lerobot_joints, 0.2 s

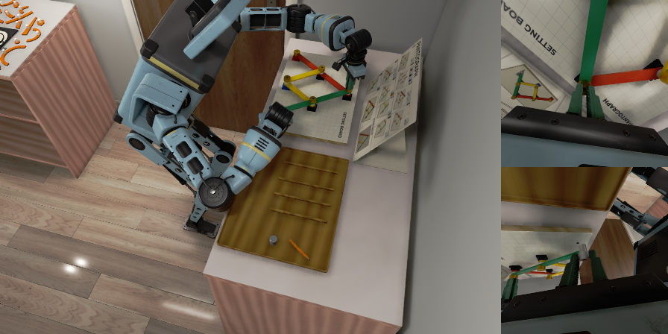R joints 99 43 -59 119 108 -81 141, 395 -79 117, -24 57 -78, -92 -39 0, 21. L joints 114 27 -71 69 -102 102 -108, 632 209 84, 0 0 -100, -54 84 0, 9. Torso joints 347. Base. Camera 652 -1076 1239, -20 56 -80, 96 28 -4
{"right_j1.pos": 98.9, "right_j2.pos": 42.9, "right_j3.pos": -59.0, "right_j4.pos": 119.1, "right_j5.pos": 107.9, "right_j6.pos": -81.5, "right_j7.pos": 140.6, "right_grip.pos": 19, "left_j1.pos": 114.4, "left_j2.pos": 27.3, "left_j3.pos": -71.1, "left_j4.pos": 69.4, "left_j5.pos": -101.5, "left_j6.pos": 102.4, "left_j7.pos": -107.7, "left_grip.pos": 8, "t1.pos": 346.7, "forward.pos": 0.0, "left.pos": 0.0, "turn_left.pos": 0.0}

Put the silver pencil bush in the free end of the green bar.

{"right_j1.pos": 95.1, "right_j2.pos": 38.0, "right_j3.pos": -59.0, "right_j4.pos": 115.5, "right_j5.pos": 107.9, "right_j6.pos": -76.5, "right_j7.pos": 137.8, "right_grip.pos": 14, "left_j1.pos": 113.8, "left_j2.pos": 27.2, "left_j3.pos": -71.4, "left_j4.pos": 69.3, "left_j5.pos": -101.8, "left_j6.pos": 101.9, "left_j7.pos": -107.7, "left_grip.pos": 8, "t1.pos": 346.5, "forward.pos": 0.0, "left.pos": -0.1, "turn_left.pos": 0.0}
